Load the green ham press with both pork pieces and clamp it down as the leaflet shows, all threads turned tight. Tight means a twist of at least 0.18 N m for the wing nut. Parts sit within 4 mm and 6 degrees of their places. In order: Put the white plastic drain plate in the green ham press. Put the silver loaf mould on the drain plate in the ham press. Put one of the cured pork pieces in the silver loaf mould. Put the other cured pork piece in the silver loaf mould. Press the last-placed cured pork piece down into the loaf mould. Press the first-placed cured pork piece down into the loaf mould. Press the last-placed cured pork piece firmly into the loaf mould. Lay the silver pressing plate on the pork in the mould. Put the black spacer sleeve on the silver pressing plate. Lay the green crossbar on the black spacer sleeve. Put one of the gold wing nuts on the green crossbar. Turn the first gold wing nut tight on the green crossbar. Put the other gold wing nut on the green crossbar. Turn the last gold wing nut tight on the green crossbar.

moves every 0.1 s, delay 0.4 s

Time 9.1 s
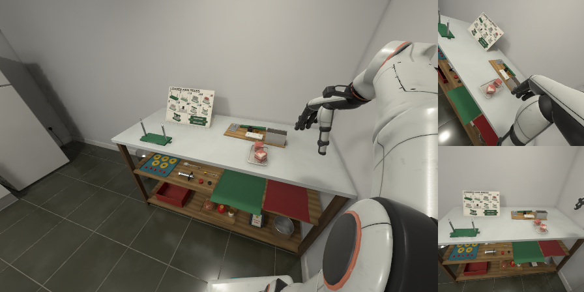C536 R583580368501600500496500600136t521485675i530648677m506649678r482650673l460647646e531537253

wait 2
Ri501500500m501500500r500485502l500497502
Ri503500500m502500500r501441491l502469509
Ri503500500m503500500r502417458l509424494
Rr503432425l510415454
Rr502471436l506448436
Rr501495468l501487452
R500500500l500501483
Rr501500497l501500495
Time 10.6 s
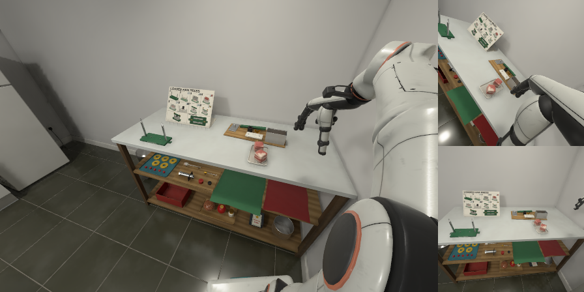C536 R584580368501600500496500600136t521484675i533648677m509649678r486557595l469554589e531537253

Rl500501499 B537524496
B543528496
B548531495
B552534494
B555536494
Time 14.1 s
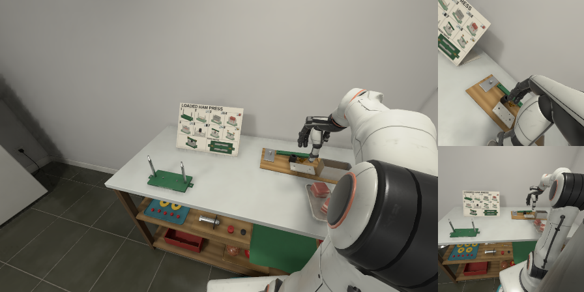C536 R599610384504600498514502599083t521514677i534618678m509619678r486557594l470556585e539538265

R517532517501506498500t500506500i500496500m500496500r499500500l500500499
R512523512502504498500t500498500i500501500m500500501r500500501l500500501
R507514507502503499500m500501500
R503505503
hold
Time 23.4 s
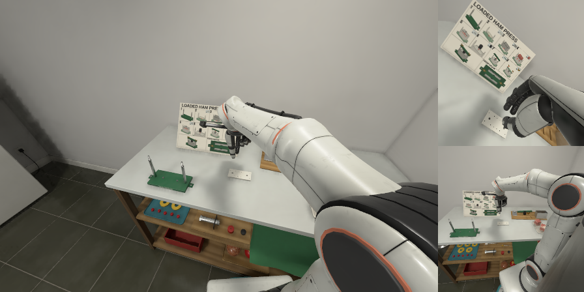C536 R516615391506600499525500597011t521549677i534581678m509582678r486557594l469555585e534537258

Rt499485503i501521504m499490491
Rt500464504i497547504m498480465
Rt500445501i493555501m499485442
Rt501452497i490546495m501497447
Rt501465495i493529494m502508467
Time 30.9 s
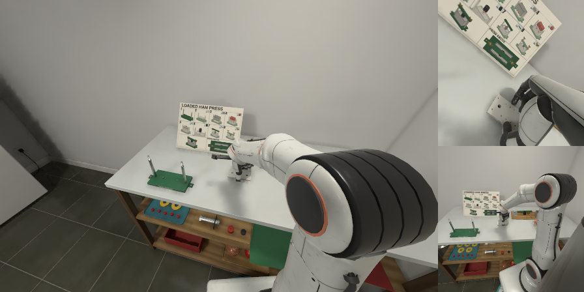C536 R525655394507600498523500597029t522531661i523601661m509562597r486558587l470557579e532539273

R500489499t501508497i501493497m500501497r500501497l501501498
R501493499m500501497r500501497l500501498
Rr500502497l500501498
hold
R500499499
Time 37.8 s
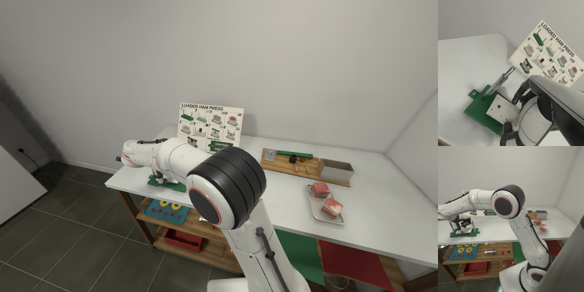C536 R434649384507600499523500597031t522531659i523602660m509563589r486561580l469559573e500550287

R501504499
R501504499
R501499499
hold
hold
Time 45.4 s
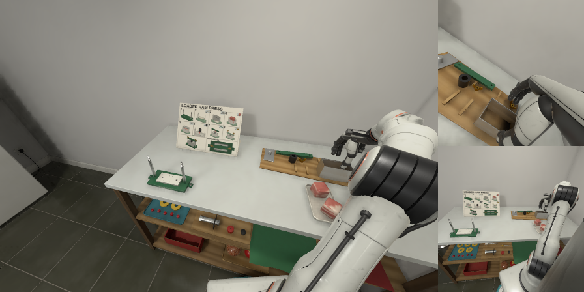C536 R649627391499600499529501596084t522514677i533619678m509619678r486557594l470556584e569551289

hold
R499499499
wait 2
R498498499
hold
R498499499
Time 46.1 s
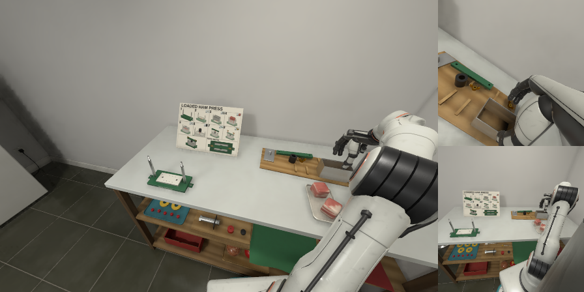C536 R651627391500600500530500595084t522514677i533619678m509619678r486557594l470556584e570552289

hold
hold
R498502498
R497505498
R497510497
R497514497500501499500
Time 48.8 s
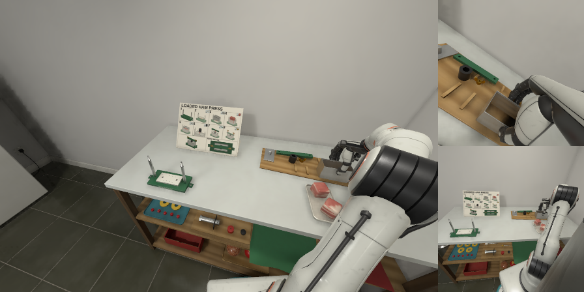C536 R649638390500600500530500595063t521523676i533608678m509608678r486557589l470556580e569551289

R451473502499498500500r499501497l500501497
R444480502500498500500
R440488502r500502498l500501498
R438492502499499501500
R437495502499499501500
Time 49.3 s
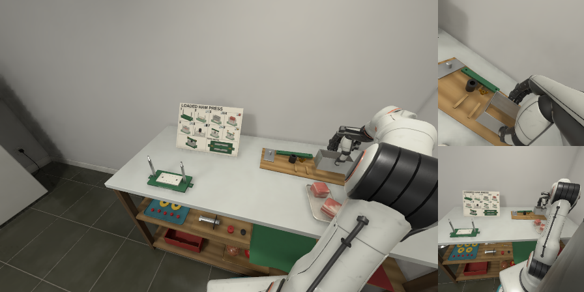C536 R639621391500600500528500596063t521523676i533608678m509608678r486558583l470558575e561546285

R437494502r500502498
R437494502500499501500
R438494501
R438495502
R438495502
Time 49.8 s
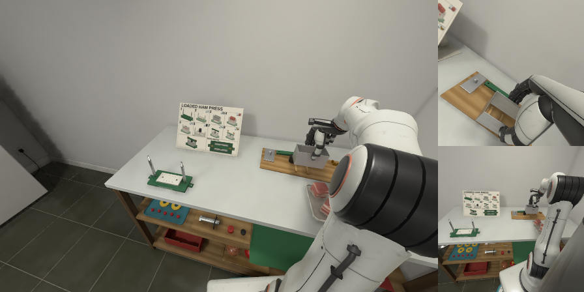C536 R607616393501600500526500596063t521523676i533608678m509608678r486560581l469559572e545540274

R438495502499499501500
R438495502
R439494502500499501500
R438495501
R439495502500499501500
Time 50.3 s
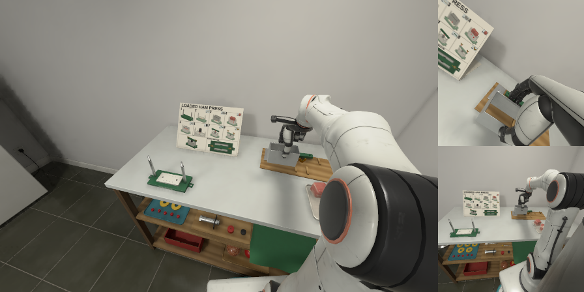C536 R577614394501600500526500597063t521523676i533608678m509608678r486561579l469559572e536537264

R438495502
R439495502
R439495502
R439495502500498501500
R439495502
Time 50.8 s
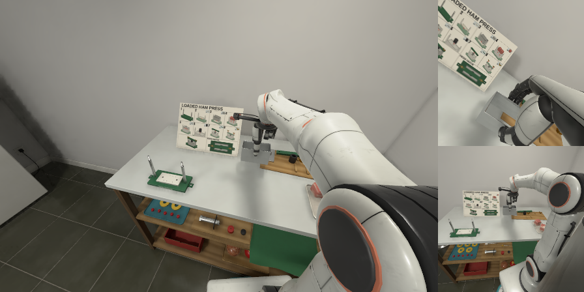C536 R540611396501600500525500597063t521523676i533608678m509608678r486561579l469559572e534537260

R439495502
R439495502
R439495502
R440495502
R440495502
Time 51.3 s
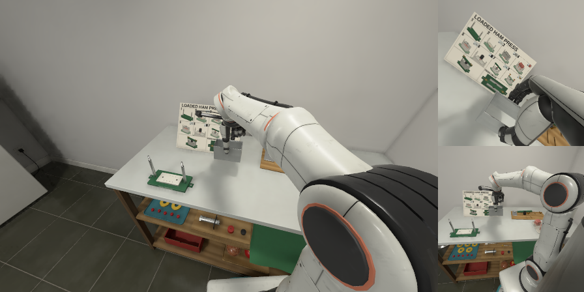C536 R506609398502600500524500597063t521523676i533608678m509608678r486561579l469559572e532538265

R439495501500498502500
R440495501
R441495500500499501500
R447501494
R455507486
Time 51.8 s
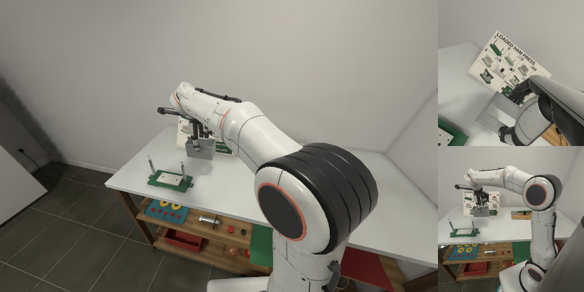C536 R476607399501600500524500597063t521523676i533608678m509608678r486561579l469559572e522540277

R467516476500500501500
R478524468500501501500
R487532467500502501500
R493535473
R497534483t502521497m499490497
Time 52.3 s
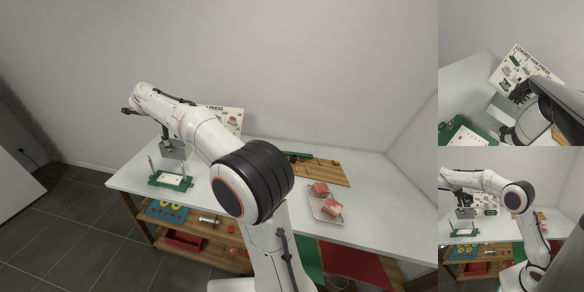C536 R443608398501600500523500597063t521523676i533608678m509608678r486561579l469559572e508547286

R500529491
R501520497
R501512498
R501504499
hold
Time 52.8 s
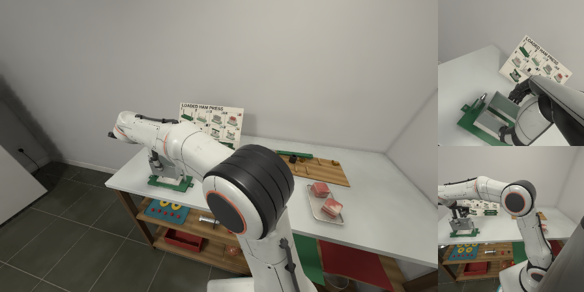C536 R434625384501600500525500597063t521523676i533608678m509608678r486561579l469559572e507545282

hold
hold
hold
R502498499
R503498500
hold
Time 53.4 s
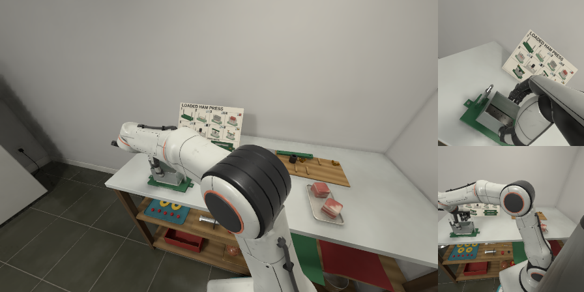C536 R434632383500600500525500597063t522523676i533608678m509608678r486561579l469559572e506546282

R502498499
hold
hold
hold
hold
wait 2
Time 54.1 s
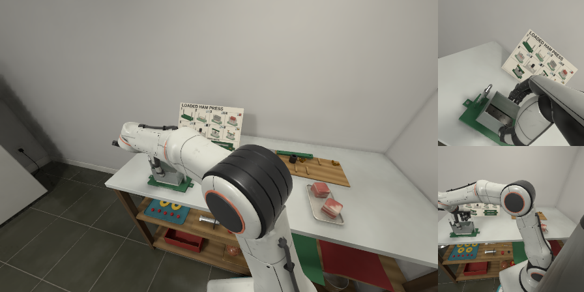C536 R435632383500600499525500597063t522523676i533608678m509608678r486561579l469559572e507545282

hold
R501499500
R500501501
R500502501
R500503501
R501503500
R501504499
R501504499501500501500t500521497i500490498m500490498
R501503499
R501503499
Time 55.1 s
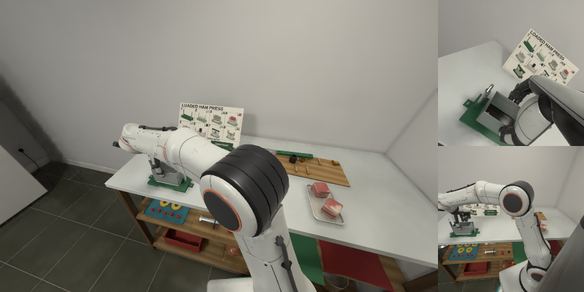C536 R434634384500600499525500597063t522523676i533608678m509608678r486561579l469559572e506546283

R501503499
R501504499
R501498499
hold
hold
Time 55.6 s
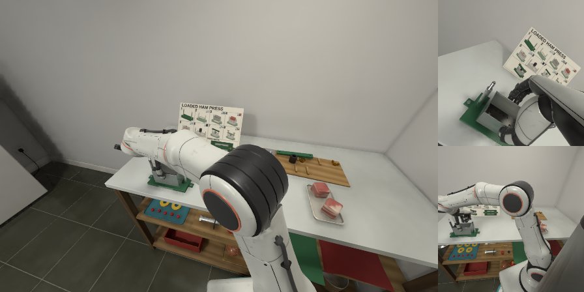C536 R434637384500600500525500597063t521523676i534608678m509608678r486561579l469559572e506546283

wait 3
R501499499t501510499i500495500m500495499
Rt499500500i500499500m500499500
Rt500499500i500501500m500501500
Rt500499500i500502500m500502500
Rt500499500i500502500m500502500
Rt500498500i500503500m500503500
Rt500494500i500506500m500506500r500498505l501498505
Rt501496500l500498505
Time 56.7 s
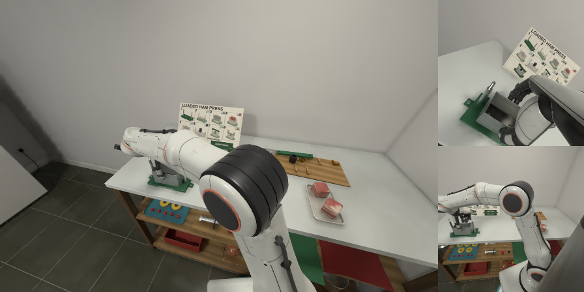C536 R434637384500600500525500597066t520521677i534608678m509609678r486561579l469559572e506546283

Rt501498500r500498510l501498508
Rr500498507l501499506
R501495500r499500505l500500504
R501488500r500500503l500500502
R504479499r500500503l500500502
R509472498500499500500
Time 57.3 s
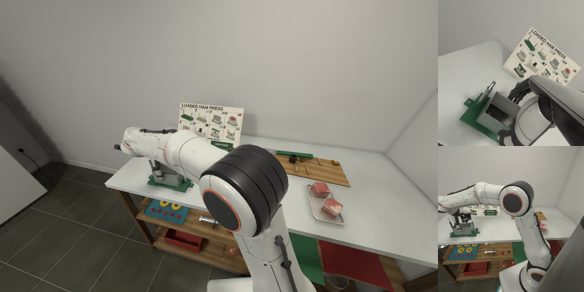C536 R434637384500600500525500597078t521516677i534616678m509616678r486559586l469557578e506546283

R520470497t500502500i499499500m500499500r500499502l501499502
R533475495500498500500t500507500i499497500m500497499r500499500l501499500
R546484493500497500500t500502500i500498500m500497500r500500501l501500501
R556493492499497500500t500505500i500497500m500497500r500500499
R561498492499497499500t500499500i500499500m500499500r500500501
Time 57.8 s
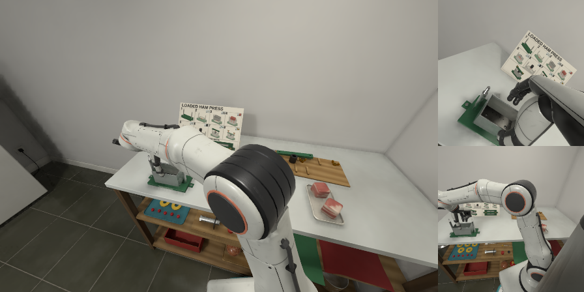C536 R436629384500600500524500597078t521516677i534616678m509616678r486558593l469556583e508545281

R562500492500497499500
R562501491500496499500
R561501489500494500500
R562501488500491500500
R562502487500488499500
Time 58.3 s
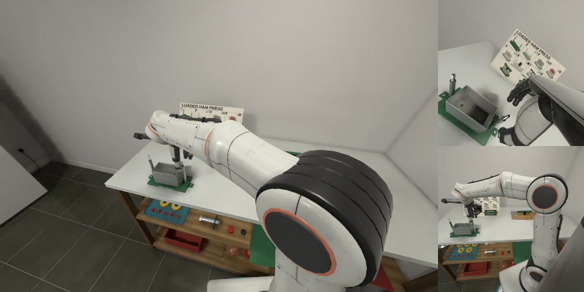C536 R461622380500600500519500598070t521521677i534613678m509613678r486557594l470556585e525538269

R557503487500487499500
R549503488500487499500
R543502490500488499500
R540502490500489499500
R541503490500488499500
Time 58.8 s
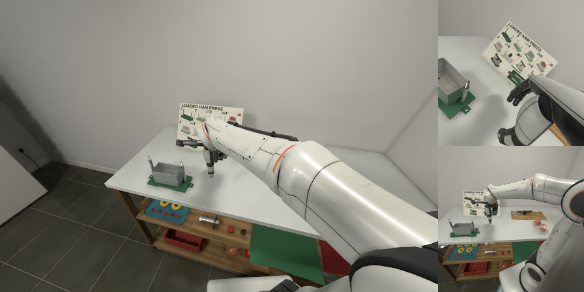C536 R494623375499600500503500600071t521520677i533613678m509613678r486557594l470556585e538538248

R541503490500488499500
R540503491500488499500
R541503490499488499500
R542504490499488499500
R545504489499487499500
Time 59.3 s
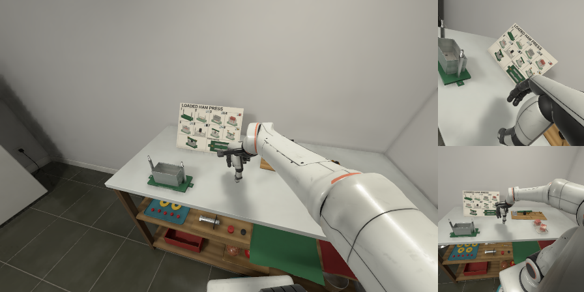C536 R517625369499600500480500598071t521520677i533613678m509613678r486557594l470556585e535540236

R550504488499485499500
R554505487499485499500
R557506486498486499500
R560506484498487499500
R561506482498490499500
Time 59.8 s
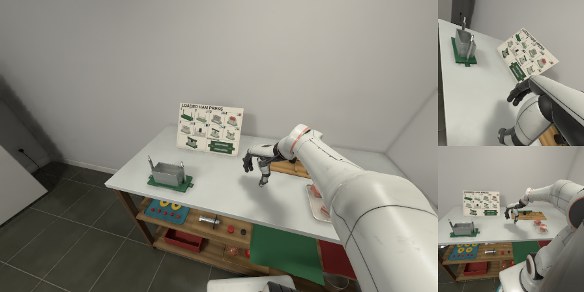C536 R537626364500600501460499592071t521520677i533613678m509613678r486557594l470556585e528539239

R560507481498493499500
R560507481497495499500
R559507481497497499500
R559507480497498499500
R558507480498498499500
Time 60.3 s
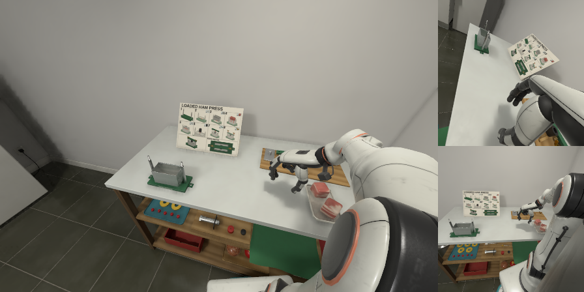C536 R570629355499600502437498578071t521520677i533613678m509613678r486557594l470556585e532537255

R552506482498497498500
R543505485
R530504490
R518503494498499499500
R507501497
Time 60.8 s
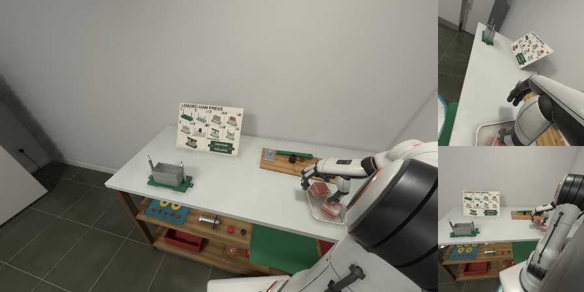C536 R602632344498600502433498574071t521520677i533613678m509613678r486557594l470556585e548539266

hold
hold
hold
hold
hold
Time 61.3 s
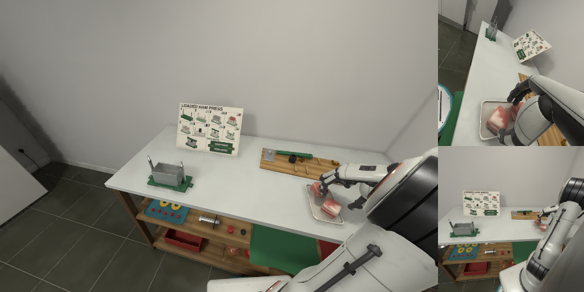C536 R616634339499600501431499572071t521520677i533613678m509613678r486557594l470556585e557541270

hold
R499500500
R498500500
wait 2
R499504499
R499509498500501500500
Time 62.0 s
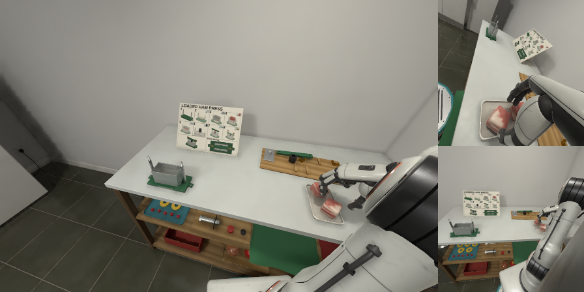C536 R616634339500600500431500572071t521520677i533613678m509613678r486557594l470556585e557541270

R498514497500502500500
R498516497
R499514498
R499510499t500503500i500497500m500498500
R499505500t500505500i500495500m500495500
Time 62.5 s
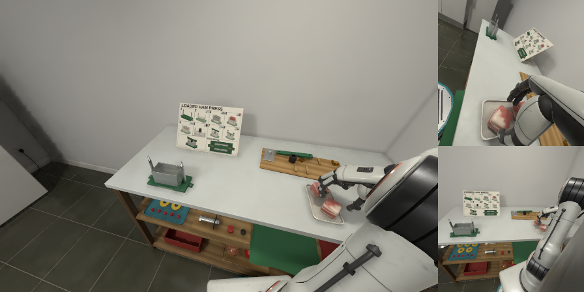C536 R616637339500600500432500573071t521520677i533613678m509613678r486557594l470556585e557541270

R499502500i500495500
R500501500t500504500i500495500m500495500
R500501499t500504500i500495500m500495500
R499501499t500504500i500495500m500495500
Rt500504500i500499500m500495500
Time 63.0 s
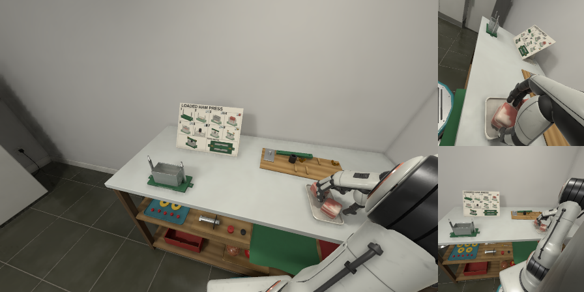C536 R616643338500600500432500573064t521523677i533609678m509609678r486557594l470556585e558542271

R499501500t500504500i500501500m500495500
Rt500503500i500498500m500499500r500500499
Rt500508498i500494499m500497499r500500496l500500497
Rt501514497i499492498m500495498
Rt501515497i499493499m500494498r500500496l501500496
Rt501515498i499492499m499493499r500500496l501501496
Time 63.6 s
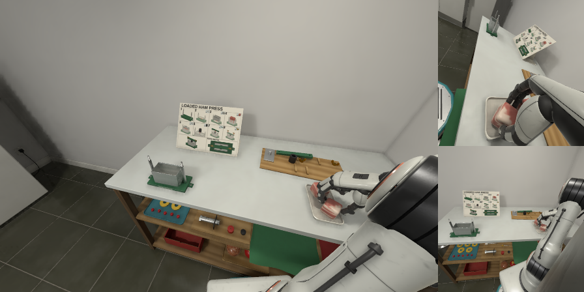C536 R616643338500600500432500573054t522528677i534605678m509602678r486557594l470556585e558542271

Rr500500496
R500494500r500501496l501501497
R499486500m500494498r500501496l500501497
R496474503500502500500
R492464507500503500500r499501496l500501497
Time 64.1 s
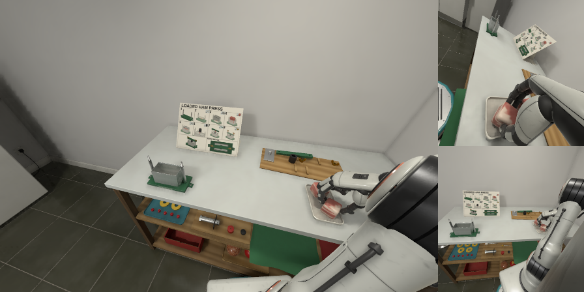C536 R616644338500600500432500573050t522530676i533602678m509601677r486557589l470556580e558542271

R485455512500505500500
R479452517500507500500r499501497l500501497
R475451521500509500500
R472452523500510500500r500502498
R471453524500510500500
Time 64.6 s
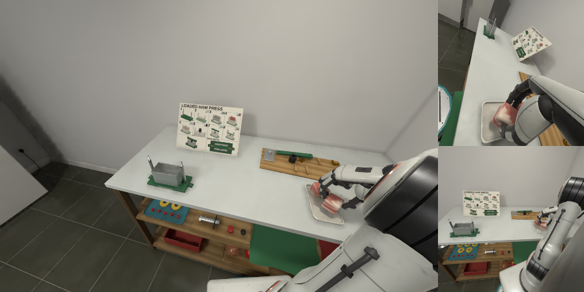C536 R614634340500600500434500575050t521530676i533602678m509601678r486558583l470558575e554540269

R470455524501510500500
R465462522501509500500
R460470519501508500500
R452481515501508500500
R447491512501507500500
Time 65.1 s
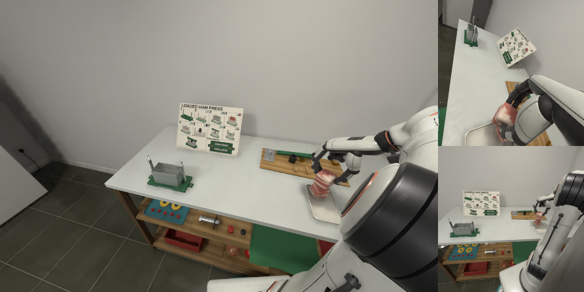C536 R601608351501600499447501585050t521530676i533602678m509601678r486560580l469559572e542538263

R442497510502506501500
R440500510502505501500
R439502509501505501500
R439502509501506501500
R439502509501506500500
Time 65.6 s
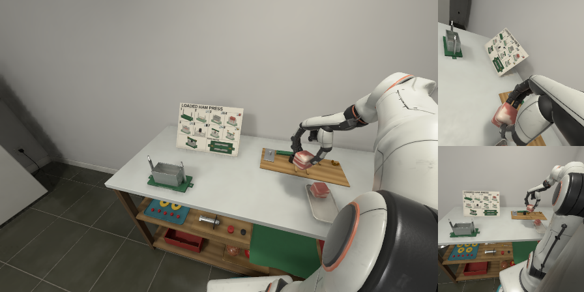C536 R578595361501600498461502592050t521530676i533602678m509601677r486560580l469559572e531537253

R440502509501505500500
R439502510501505501500
R440501510502505501500
R440502509502505501500
R439503509501505501500
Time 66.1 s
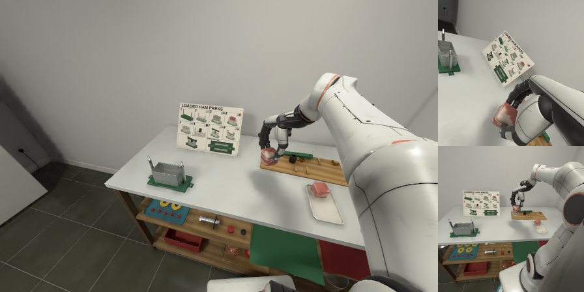C536 R546595367501600498472502596050t521530676i533602678m509601677r486560580l469559572e529539240

R440503510501505501500
R440502510501505501500
R441502510500506501500
R440502510500506501500
R439502510501505502500
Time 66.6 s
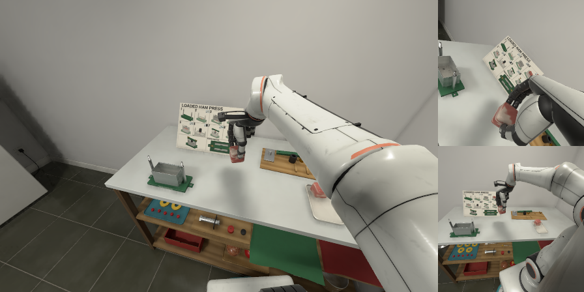C536 R517596372501600499481501598050t521530676i533602678m509601677r486560580l469559572e536539239

R440501509501505502500
R442501509500505501500
R442503509500505501500
R445507508500507501500
R451512506501509501500
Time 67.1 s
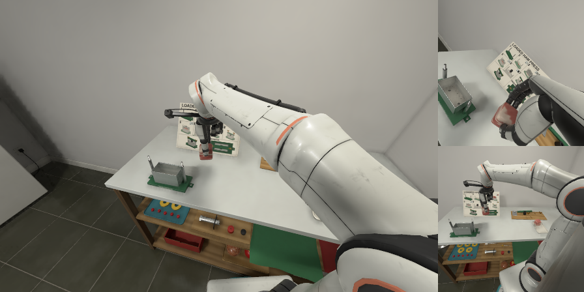C536 R480598379501600499494501600050t521530676i533602678m509601677r486560580l469559572e535537255

R462522502501510501500
R474531498500512501500
R486535497500511501500
R494533496500509501500
R499523497
